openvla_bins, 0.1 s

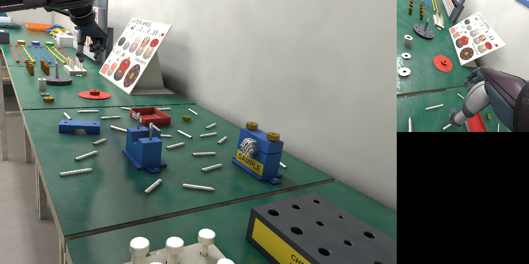R -310 -209 972, -12 94 32, 26 -28 92, 40, tips 13 2 100, 13 73 98, 5 37 62, -9 34 56, -18 32 50. Base. Camera 312, 11 -94 -32

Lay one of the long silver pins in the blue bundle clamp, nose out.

127 138 132 130 110 122 81 128 131 127 127 125 128 128 128 128 128 128 128 128 128 128 128 128 128
